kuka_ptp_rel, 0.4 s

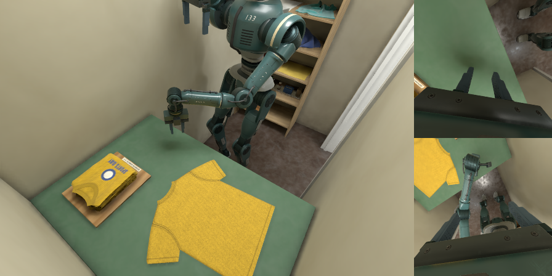R joints 138 -3 -107 63 -39 97 -118, 412 60 1338, 0 0 -100, 0 -100 0, 110. L joints 44 2 -37 62 27 -98 -83, 540 81 875, 0 -1 -100, -91 42 -1, 42. Torso joints 492. Base. Camera 889 757 1633, -42 -53 -73, -80 60 3

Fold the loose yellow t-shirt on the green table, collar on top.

R: PTP_REL {A1 -0.15, A2 -0.31, A3 -0.05, A4 -0.46, A5 -0.03, A6 0.13, A7 -0.12}
L: PTP_REL {A1 0.04, A2 0.02, A3 0.06, A4 -0.21, A5 0.06, A6 0.12, A7 -0.14}
SET_base({forward 5.7, left 2.3, turn_left 1.69})
